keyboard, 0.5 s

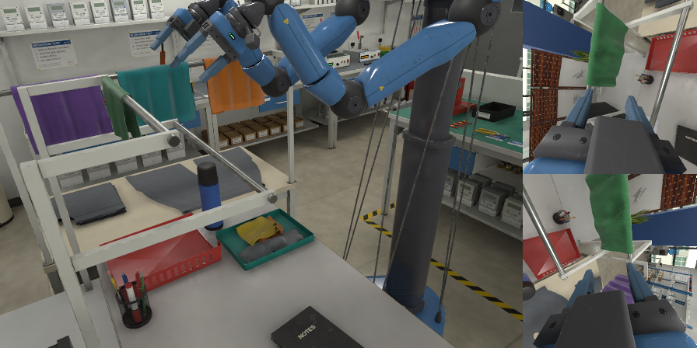R -267 156 1056, -66 64 -40, -55 -77 -32, 60. L -161 157 881, -78 60 -16, 54 78 32, 61. Base. Camera 834, -2 45 89, 100 5 0

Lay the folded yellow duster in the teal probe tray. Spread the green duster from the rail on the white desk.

R> a42 r2 s25 i2 l4 L> a41 s25 i1 l2
